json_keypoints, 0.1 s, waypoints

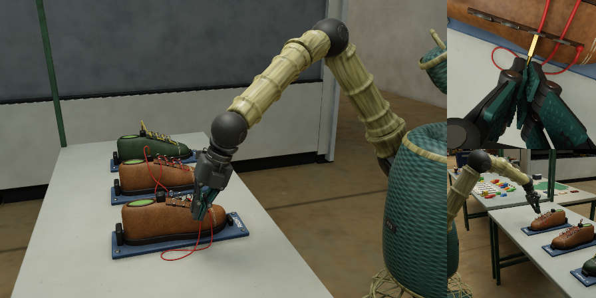R 783 104 938, 36 -1 -93, -92 -20 -35, 2. Camera 767 969 1426, -6 -94 -35, -100 7 -1
{"arm": {"points": [740.1, 105.3, 1050.3, 793.2, 106.5, 942.1, 772.6, 102.0, 934.3]}}

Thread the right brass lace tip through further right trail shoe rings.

{"arm": {"points": [709.7, 138.4, 1045.4, 750.7, 148.4, 932.7, 733.1, 140.5, 927.3]}}
